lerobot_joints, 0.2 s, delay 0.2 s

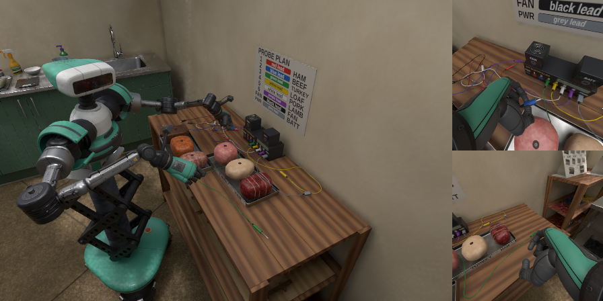R joints 95 75 -77 117 74 -57 81, 540 -215 241, 18 56 -81, 94 -35 -3, 11, tips 17 28 106, 17 66 108, 6 44 74, -10 40 66, -21 39 60. L joints 68 37 -47 87 32 -102 120, 638 261 154, 40 -28 -87, -14 -96 25, 1, tips 17 -35 106, 19 -57 107, 7 -46 62, -10 -44 56, -22 -42 51. Torso joints 265. Base. Camera 740 -994 905, -9 81 -57, 99 10 0
{"right_j1.pos": 94.7, "right_j2.pos": 74.7, "right_j3.pos": -77.0, "right_j4.pos": 116.8, "right_j5.pos": 73.8, "right_j6.pos": -56.6, "right_j7.pos": 80.7, "right_grip.pos": 12, "right_thumb_x.pos": 17.2, "right_thumb_y.pos": 28.3, "right_thumb_z.pos": 106.4, "right_index_x.pos": 17.4, "right_index_y.pos": 65.7, "right_index_z.pos": 107.7, "right_middle_x.pos": 6.4, "right_middle_y.pos": 43.8, "right_middle_z.pos": 74.1, "right_ring_x.pos": -10.2, "right_ring_y.pos": 39.8, "right_ring_z.pos": 66.2, "right_little_x.pos": -21.2, "right_little_y.pos": 38.7, "right_little_z.pos": 59.8, "left_j1.pos": 68.4, "left_j2.pos": 36.8, "left_j3.pos": -46.8, "left_j4.pos": 86.8, "left_j5.pos": 32.3, "left_j6.pos": -102.5, "left_j7.pos": 120.0, "left_grip.pos": 1, "left_thumb_x.pos": 17.4, "left_thumb_y.pos": -35.4, "left_thumb_z.pos": 105.5, "left_index_x.pos": 18.6, "left_index_y.pos": -57.0, "left_index_z.pos": 107.1, "left_middle_x.pos": 6.7, "left_middle_y.pos": -45.8, "left_middle_z.pos": 62.1, "left_ring_x.pos": -9.8, "left_ring_y.pos": -43.6, "left_ring_z.pos": 55.7, "left_little_x.pos": -22.2, "left_little_y.pos": -42.2, "left_little_z.pos": 50.8, "t1.pos": 265.2, "forward.pos": 0.0, "left.pos": 0.0, "turn_left.pos": 0.0}

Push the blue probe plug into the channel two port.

{"right_j1.pos": 94.8, "right_j2.pos": 74.7, "right_j3.pos": -77.0, "right_j4.pos": 117.1, "right_j5.pos": 73.6, "right_j6.pos": -56.8, "right_j7.pos": 80.9, "right_grip.pos": 12, "right_thumb_x.pos": 16.9, "right_thumb_y.pos": 28.4, "right_thumb_z.pos": 106.7, "right_index_x.pos": 17.9, "right_index_y.pos": 66.1, "right_index_z.pos": 107.9, "right_middle_x.pos": 6.4, "right_middle_y.pos": 43.9, "right_middle_z.pos": 74.3, "right_ring_x.pos": -10.3, "right_ring_y.pos": 39.7, "right_ring_z.pos": 66.1, "right_little_x.pos": -21.3, "right_little_y.pos": 39.2, "right_little_z.pos": 59.5, "left_j1.pos": 68.3, "left_j2.pos": 37.0, "left_j3.pos": -46.7, "left_j4.pos": 87.1, "left_j5.pos": 32.5, "left_j6.pos": -102.5, "left_j7.pos": 120.0, "left_grip.pos": 0, "left_thumb_x.pos": 18.6, "left_thumb_y.pos": -45.2, "left_thumb_z.pos": 100.5, "left_index_x.pos": 20.5, "left_index_y.pos": -47.1, "left_index_z.pos": 101.1, "left_middle_x.pos": 6.8, "left_middle_y.pos": -45.7, "left_middle_z.pos": 62.2, "left_ring_x.pos": -9.8, "left_ring_y.pos": -43.7, "left_ring_z.pos": 55.6, "left_little_x.pos": -21.9, "left_little_y.pos": -42.2, "left_little_z.pos": 50.9, "t1.pos": 265.2, "forward.pos": 64.6, "left.pos": -95.3, "turn_left.pos": 1.2}
